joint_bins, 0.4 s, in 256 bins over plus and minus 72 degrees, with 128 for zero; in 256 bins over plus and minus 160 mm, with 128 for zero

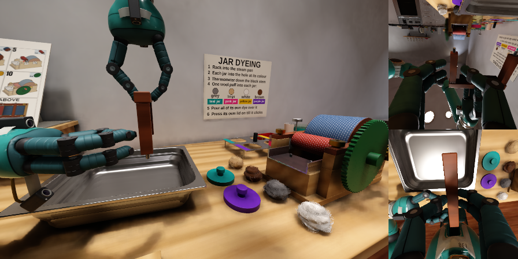R joints 116 37 -81 77 -70 94 -23, 484 -20 1103, 1 -4 -100, -4 -100 4, 15, tips 0 -18 145, 12 15 146, -12 15 146. L joints 33 32 -17 102 -59 61 22, 419 15 1032, -4 -100 5, 100 -4 1, 26, tips 0 23 145, 12 -21 146, -12 -20 146. Torso joints 479. Base. Head -17 12. Camera 197 -28 1088, 94 -29 -20, -30 -95 0

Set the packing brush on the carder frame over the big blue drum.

128 128 128 128 128 128 128 2 128 128 128 128 128 128 128 128 128 125 139 139 127 140 138 128 73 128 127 128 128 128 129 128 128 128 128 128 128 128 128 128
